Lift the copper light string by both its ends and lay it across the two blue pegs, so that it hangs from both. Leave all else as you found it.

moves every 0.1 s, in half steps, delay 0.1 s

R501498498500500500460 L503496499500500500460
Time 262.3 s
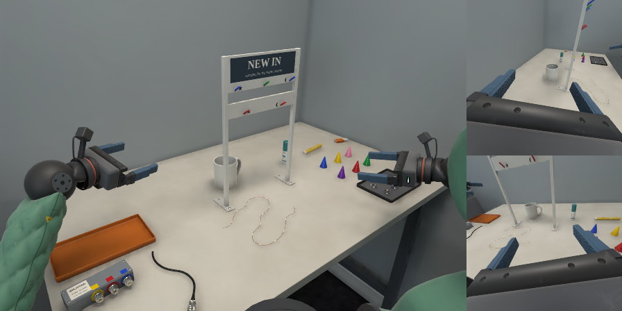C526 R588602449419519555554490583110e724661368 L438585430553515583580523445110e395661292

R494500498499498496460 L510502501496498501460
R484504497499492491460 L524510505491494501460
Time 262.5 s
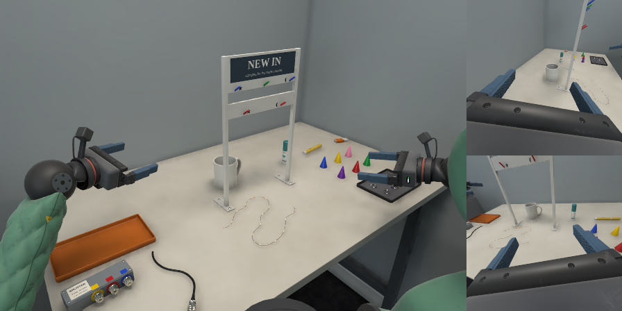C526 R588602449419519555554490583104e724661368 L438585430553515583580522445099e395661292

R469508499497486482460 L541522510482488503460
R458512500495480475460 L556532515474482502460
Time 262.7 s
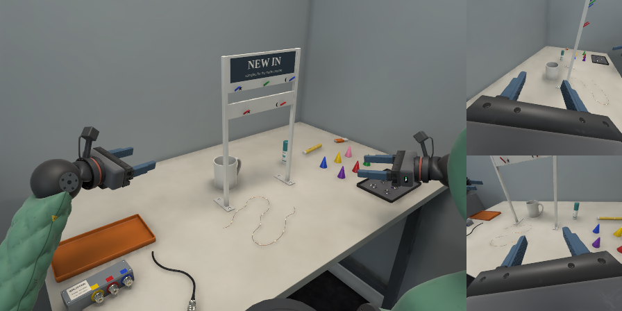C526 R585603449418523552551488585060e723659370 L440587431551519584582521446066e394659292

R450514499494478471472 L564538516470480503470
R448516499493476469500 L567538514470480503500
